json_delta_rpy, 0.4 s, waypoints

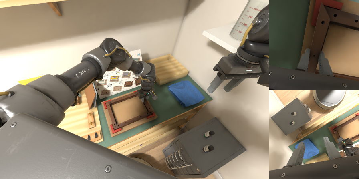R 450 -170 462, 0 0 -100, -42 91 0, 50. L 568 108 69, 0 0 -100, -69 73 0, 24. Base. Head 20 52. Camera 121 26 767, 58 21 -79, 34 -94 0

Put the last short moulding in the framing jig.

{"right": {"position": {"x": -0.5, "y": -0.5, "z": -0.2}, "rotation": {"roll": -0.2, "pitch": -0.1, "yaw": -0.1}}, "left": {"position": {"x": -0.8, "y": 0.5, "z": -7.1}, "rotation": {"roll": 0.4, "pitch": 0.1, "yaw": 0.2}, "grip": 0.00}, "head": {"pan": -0.1, "tilt": 0.0}}
